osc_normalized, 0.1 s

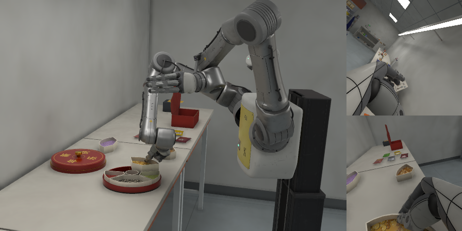R 496 -206 69, 59 -35 -73, -59 -80 -9, 0, tips 18 44 134, 18 56 135, 7 49 68, -11 47 60. L 490 225 478, 99 -2 -13, -4 -99 -14, 104, tips 9 10 133, 25 -112 135, 6 -113 135, -11 -113 131. Base. Camera 487 1536 670, -5 -97 -22, -100 4 4

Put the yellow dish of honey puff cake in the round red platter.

[-0.001, -0.002, -0.040, 0.004, -0.014, -0.002, 1.00, 0.000, 0.000, 0.000, 0.000, 0.000, 0.000, 0.000, 0.000, 0.000, 0.000, 0.000, 0.000, 0.000, 0.000, 0.000, 0.000, 0.000, 0.000, -1.00, 0.000, 0.000, 0.000, 0.000, 0.000, 0.000, 0.000, 0.000, 0.000, 0.000, 0.000, 0.000, 0.000, 0.000, 0.000]
